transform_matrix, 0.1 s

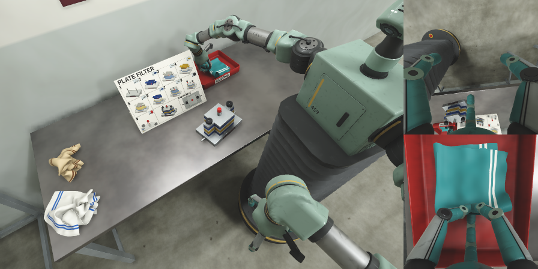R 198 -782 45, -40 -7 -91, 26 95 -19, 0, tips 0 -5 146, 5 3 146, -11 7 146. L 442 199 270, 0 0 -100, 86 51 0, 120, tips 0 68 146, 59 -34 147, -59 -34 146. Base. Camera 625 258 913, -18 -54 -82, -92 38 -5
right matrix: -0.880 0.255 -0.400 0.198 0.307 0.949 -0.071 -0.782 0.361 -0.186 -0.914 0.045; gripper: 0.000; thumb: 0.000 -0.005 0.146; index: 0.005 0.003 0.146; middle: -0.011 0.007 0.146
left matrix: -0.508 0.861 -0.002 0.442 0.861 0.508 -0.003 0.199 -0.002 -0.004 -1.000 0.270; gripper: 0.120; thumb: 0.000 0.068 0.146; index: 0.059 -0.034 0.147; middle: -0.059 -0.034 0.146
base: 0.000 0.000 0.000

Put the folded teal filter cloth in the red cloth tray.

right matrix: -0.877 0.255 -0.407 0.204 0.307 0.949 -0.068 -0.781 0.369 -0.185 -0.911 0.040; gripper: 0.042; thumb: 0.000 0.024 0.123; index: -0.030 -0.018 0.109; middle: 0.025 -0.015 0.112
left matrix: -0.508 0.861 -0.002 0.442 0.861 0.508 -0.005 0.199 -0.003 -0.005 -1.000 0.270
